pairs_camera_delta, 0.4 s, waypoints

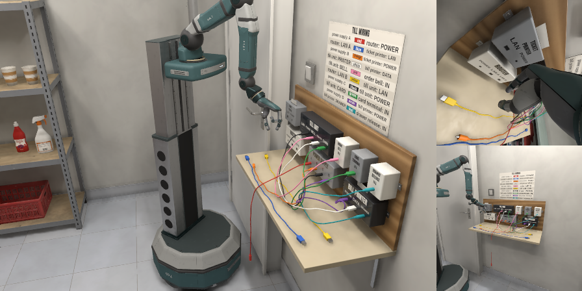R 248 -82 1638, 1 100 4, 97 0 -24, 13, tips 15 27 125, 15 66 125, 7 44 74. Base. Camera 1664, -3 -91 -41

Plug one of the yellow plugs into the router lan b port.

position x=-15 y=+101 z=+90 rotation rx=-5.9 ry=-11.7 rz=-0.1 grip=+1 thumb thumb_x=+0 thumb_y=+0 thumb_z=+0 index index_x=+0 index_y=+0 index_z=+0 middle middle_x=-1 middle_y=+0 middle_z=+0 | base forward=+0 left=+0 turn_left=+0.0
